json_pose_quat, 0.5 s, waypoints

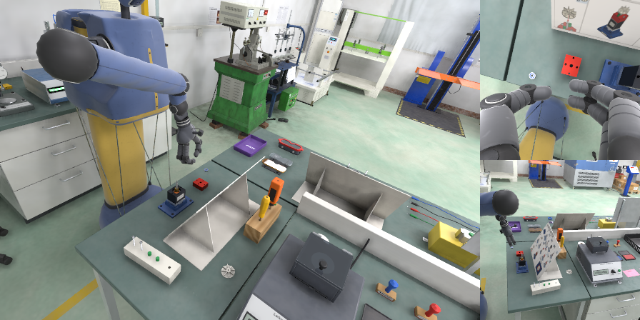R 566 -59 129, 25 14 -96, 23 -97 -8, 27, tips 0 -25 158, 15 24 160, -15 24 160. Base. Camera 1223 -786 826, -40 72 -57, 80 57 15
{"arm": {"position": [0.566, -0.059, 0.129], "rotation": [0.058, -0.983, -0.108, -0.136], "gripper": 0.027, "thumb": [0.000, -0.025, 0.158], "index": [0.015, 0.024, 0.160], "middle": [-0.015, 0.024, 0.160]}, "base": [0.000, 0.000, 0.000]}

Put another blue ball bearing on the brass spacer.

{"arm": {"position": [0.538, 0.034, 0.059], "rotation": [0.087, -0.970, -0.114, -0.197], "thumb": [0.000, -0.026, 0.158]}}
